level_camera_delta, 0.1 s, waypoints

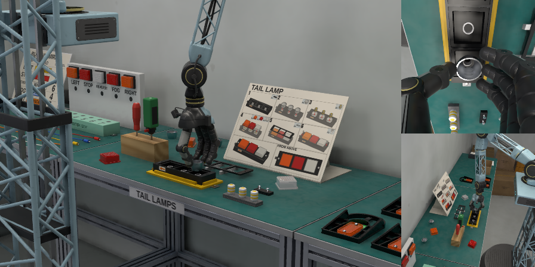R -16 590 2076, 2 100 2, 71 -2 70, 40, tips 0 -30 175, 30 26 177, 0 33 179, -30 26 177. Camera 669, 0 24 97, 100 0 0

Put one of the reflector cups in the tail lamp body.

R501506495500500500486t500504499i500501500m500492498r500501500
